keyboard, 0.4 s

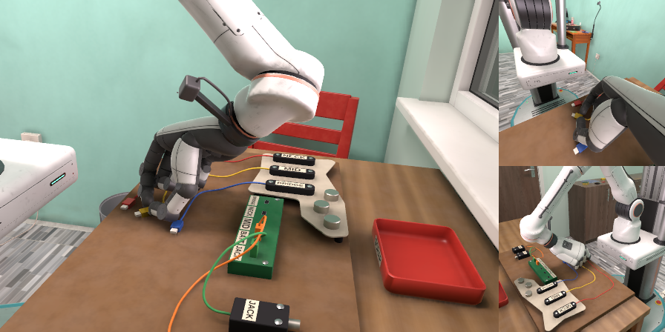R -136 326 553, -40 89 -23, -52 -1 85, 0, tips 24 50 155, 26 80 157, 9 63 91, -15 60 81, -31 59 74. Base. Camera 1106, 2 40 92, 100 -6 0

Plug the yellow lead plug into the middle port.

> d10 r16 i8 e4 l9 middle 0 1 -1 little -1 0 -1
